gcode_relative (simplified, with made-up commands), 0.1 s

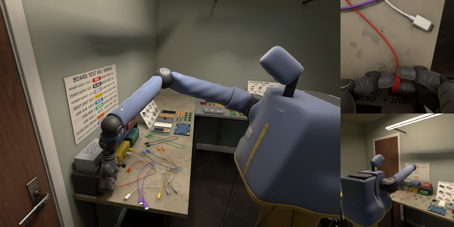R 842 82 26, 1 0 -100, 5 100 0, 2, tips 0 -14 159, 15 9 160, -15 12 161. Base. Camera 532 771 739, 4 -92 -38, -100 -6 5

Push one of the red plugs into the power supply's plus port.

G91 G1 X2.0 Y-0.1 Z0.2 A0.0 B0.0 C0.0 S0.0
